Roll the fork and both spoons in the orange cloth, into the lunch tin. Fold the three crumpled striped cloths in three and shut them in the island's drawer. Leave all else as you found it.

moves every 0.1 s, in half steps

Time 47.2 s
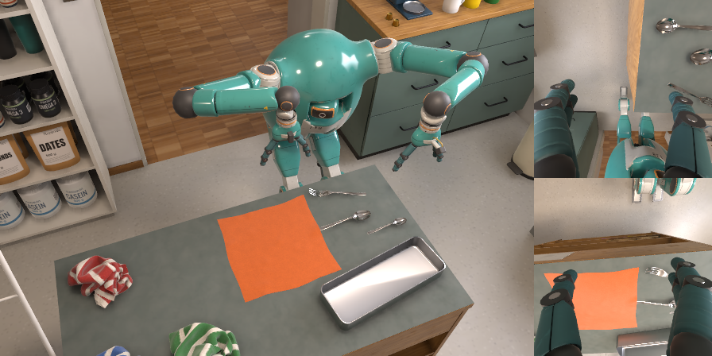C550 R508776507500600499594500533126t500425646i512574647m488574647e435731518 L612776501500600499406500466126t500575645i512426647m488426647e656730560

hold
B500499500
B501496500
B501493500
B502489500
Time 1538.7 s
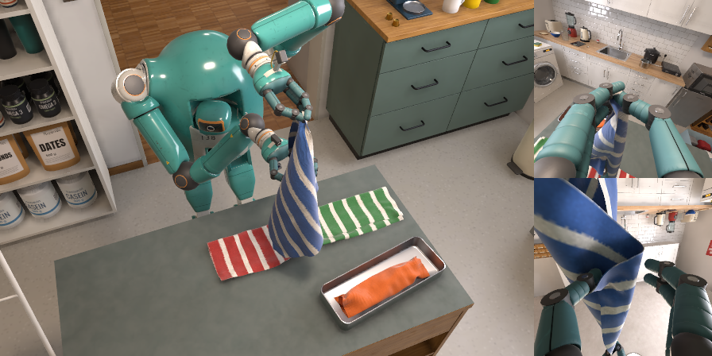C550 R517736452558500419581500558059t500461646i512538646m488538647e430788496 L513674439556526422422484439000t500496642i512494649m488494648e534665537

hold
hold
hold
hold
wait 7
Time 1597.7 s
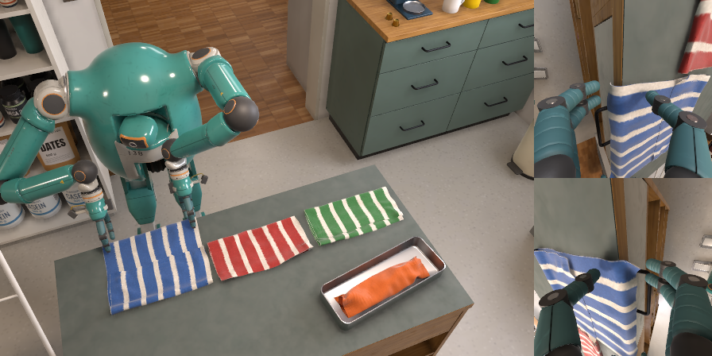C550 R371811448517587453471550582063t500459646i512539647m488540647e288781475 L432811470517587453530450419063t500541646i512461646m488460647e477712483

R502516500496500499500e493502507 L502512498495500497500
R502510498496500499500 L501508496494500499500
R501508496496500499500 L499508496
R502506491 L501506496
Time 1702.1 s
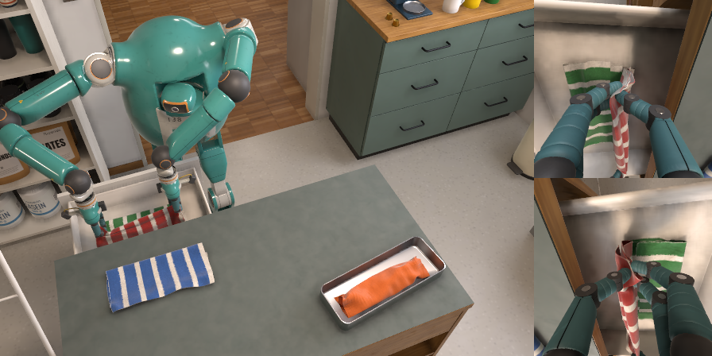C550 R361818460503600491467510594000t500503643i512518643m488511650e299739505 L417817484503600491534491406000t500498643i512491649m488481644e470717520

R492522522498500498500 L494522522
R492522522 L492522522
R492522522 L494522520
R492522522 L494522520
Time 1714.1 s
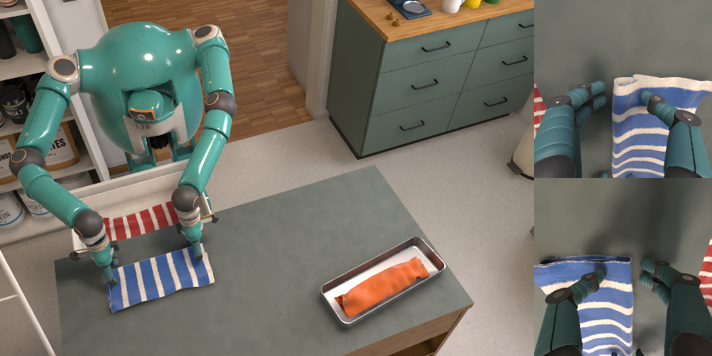C550 R381807420501600497466503594046t500468646i512532647m488531647e325748472 L440808440501600497533497406047t500533645i512469647m488469647e460730511

R500506500 L500506500
L500508498m500499500
hold
R500508500t500499500i500500499 Lm500499500
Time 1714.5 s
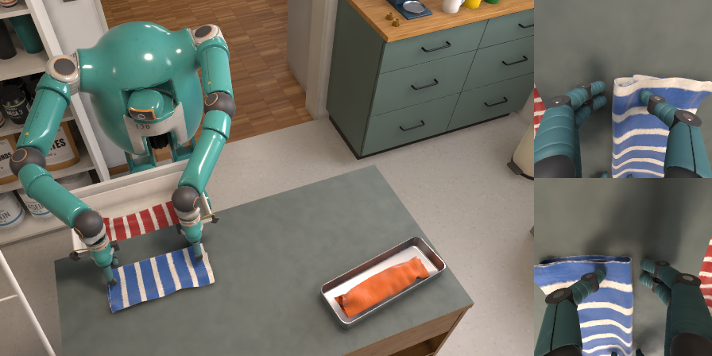C550 R381807420501600497466503594047t500468646i512532647m488531647e325748472 L440808440500600497533497406047t500533645i512468646m488469647e459731511

hold
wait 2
R500506498t500505500i500496500m500495500 L500506498500500498500t500495500i500505500m500504500
R501504496 L501506496498500498500
R503504493500502500500i500496501 L503506493m500505500
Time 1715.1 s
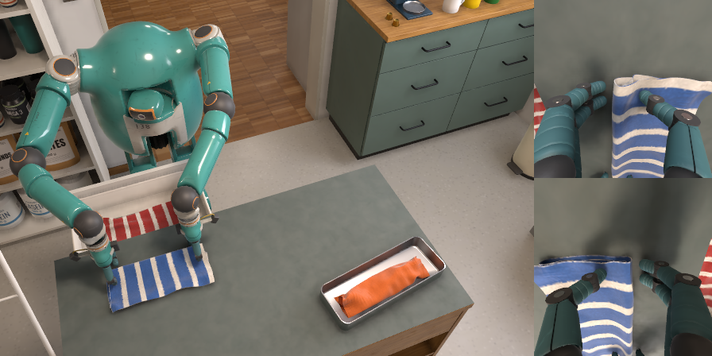C550 R381808420501600497466503594043t500469645i512529646m488531647e325748472 L440808440501600497533497406045t500530645i512469647m488469646e459731511

Rt500505500i500496501m500495500 L502504491t500495500
R501504494498500500500t500505500i500496500m500495500 L502504491498500498500t500495500m500505500
R500504492t500505500i500495500m500495500 L502504491i500501500m500505500
R500506492498500498500t500505500m500495500 L502504491496500499500t500495500m500505500
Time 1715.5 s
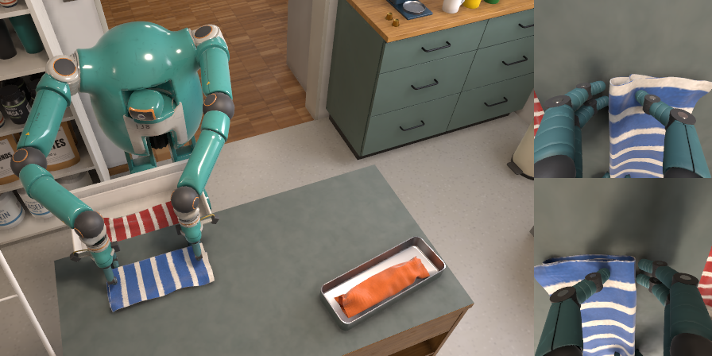C550 R382807419501600496466504594036t500474645i512529647m488526647e326748472 L440808439502600496533496406037t500525645i512468647m488474646e458731511

R500504492t500505500m500495500 L502504491t500495500m500505500
R500504492t500505500m500495500 L502506491i500501500m500505500
R502506491498500498500t500505500m500495500 L502506491498500498500t500496500i500501500m500505500
R502506491t500505500i500494500m500495500 L504506491496500499500t500496500i500501500m500505500
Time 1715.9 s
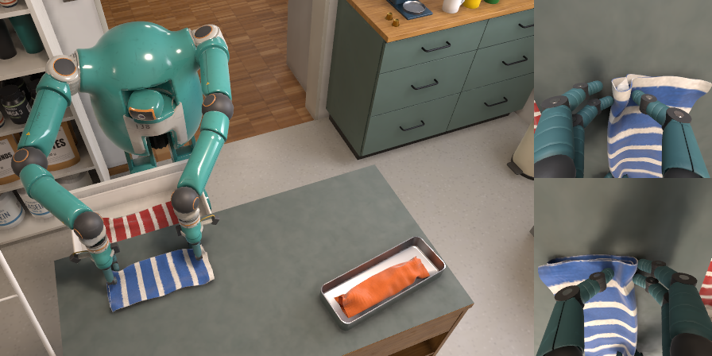C550 R382807418502600495467505594027t500480646i512528647m488520647e326748471 L441808438502600495533495406031t500520645i512464647m488480647e458731511

R502506491498500498500t500505500m500495500 L504506491t500496500i500501500m500505500
R502506491t500505500m500495500 L504506491t500496500i500501500m500505500
R502506491498500498500t500505500m500495500 L504508491498500498500t500496500i500501500m500505500
R502506489t500505500i500492499m500494500 L504506489496500499500t500496500i500501500m500505500
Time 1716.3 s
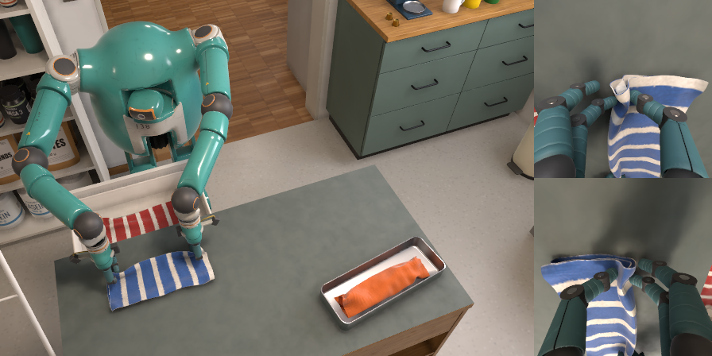C550 R382807417502600494467506594020t500485646i512529648m488516647e327747471 L441808437502600494533494406026t500516645i512460646m488485647e457732511

R502506489496500499500t500505500i500492499m500494500 L504506489496500499500t500495500i500501500m500505500
R502506491t500505500i500492499m500494500 Lt500495500i500501500m500506500
R502506491t500505500i500493499m500494499 L504506491495500497500t500495500i500501500m500506499
Rt500505500i500493499m500493499 Lt500495500i500501500m500506499
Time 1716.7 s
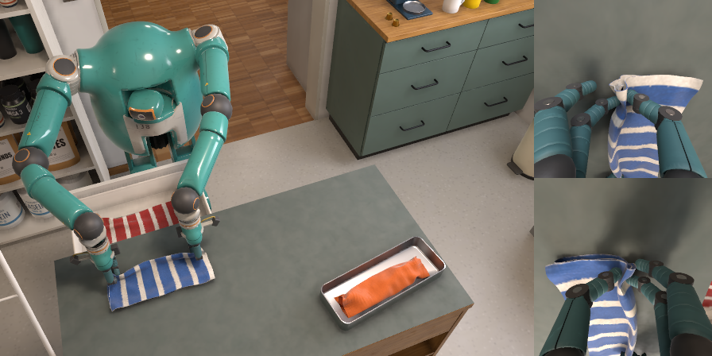C550 R383807415502600493467507594009t500491646i512524647m488510647e327747471 L441808436503600493533492406021t500510645i512455646m488490647e457732511

Rt500505500i500494500m500494500 Lt500495500i500501501m500506500
Rt500506500i500494500m500494500 Lt500495500m500506500
R500506498t500506499i500495500m500498499 Lt500494500i500501501m500504499
Rt500502499i500494500 Lt500493499m500502498
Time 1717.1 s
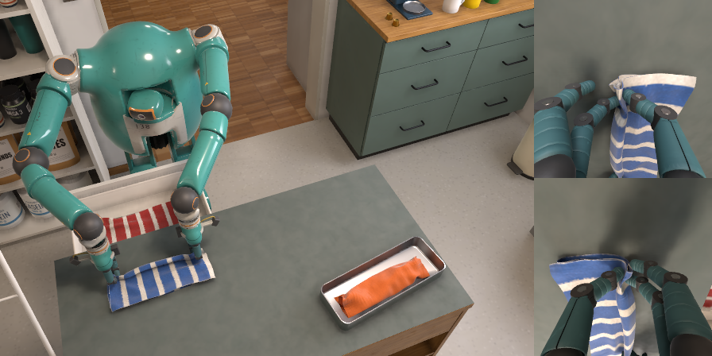C550 R383807415503600492467508594002t500494647i512517647m488509648e328747471 L441807436504600492533491406018t500507647i512454646m488491648e457731511

R500508498500502500500i500494499 Lt500489494i500509500m500512495
Ri500494500 Lt500481488i500518499m500520491
Ri500494500 L502506498t500475483i500526497m500527487
Ri500494499 Li500522497
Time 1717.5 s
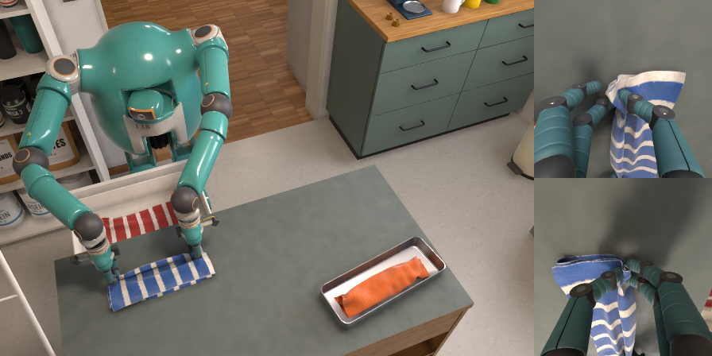C550 R383807415503600492467508594001t500493646i512512648m488510648e327747471 L441807436503600492533491406006t500502644i512468646m488490648e457731511

Ri500493499 Lt500477486i500512498m500528487
Ri500492499 Lt500477486i500506499m500529487
Lm500530486
Ri500496498 Lt500477486i500504499m500531486
Rt500513494i500489495m500490496 Li500504499
Rt500522488i500481491m500482492
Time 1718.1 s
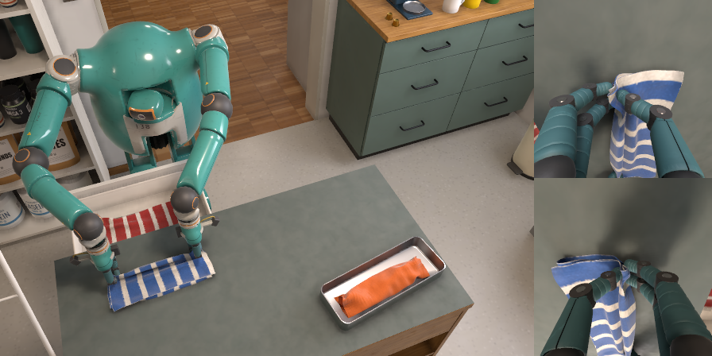C550 R383807415503600492468508594000t500495646i512508647m488509647e327747471 L441807435503600491533490406000t500499644i512478644m488489649e457731511

Rt500527483i500477488m500477489 Li500505499
hold
Rm500478489
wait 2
R500500498 L504502499
R500492498 L504496497502500500500
R499484496500498500500 L504488497i500504499
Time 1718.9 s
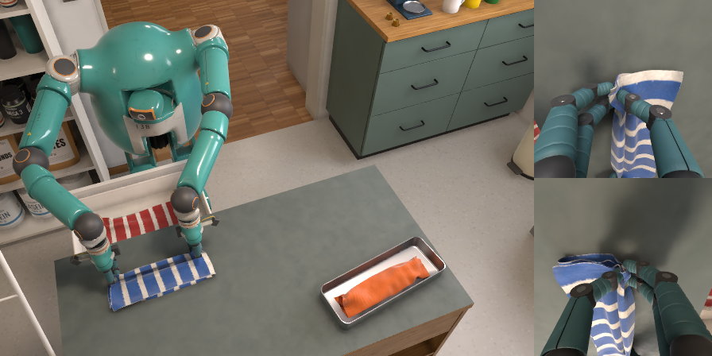C550 R383806415503600492467508594000t500495645i512508647m488508647e327747471 L441806435503600492533491406000t500499644i512479644m488489650e457731511

R499480496 L502482500
R500478498 L502476500i500504499
R500476498 L502476500m500532484
R500474498 L502474498500500502500
